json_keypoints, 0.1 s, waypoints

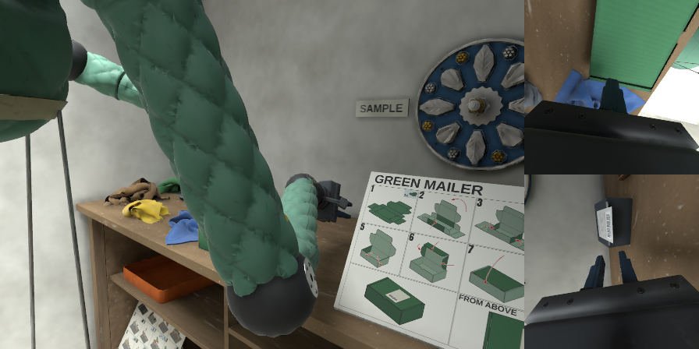R 786 -528 111, 72 -57 -40, -45 7 -89, 26. L 739 -182 137, 0 0 -100, -89 46 -1, 0. Base. Camera -293 -523 379, 96 23 -15, 23 -97 1
{"right": {"points": [700.0, -459.4, 159.6, 796.2, -529.4, 131.8, 775.7, -526.1, 90.7]}, "left": {"points": [738.8, -181.5, 257.1, 730.5, -177.1, 137.0, 748.3, -186.2, 137.1]}, "base": [0.0, 0.0, 0.000]}

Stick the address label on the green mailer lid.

{"right": {"points": [709.5, -472.7, 126.0, 791.3, -563.1, 117.1, 780.6, -556.6, 72.7]}, "left": {"points": [739.0, -181.7, 256.2, 730.4, -177.0, 136.2, 748.3, -186.2, 136.2]}, "base": [-0.1, 0.0, 0.000]}
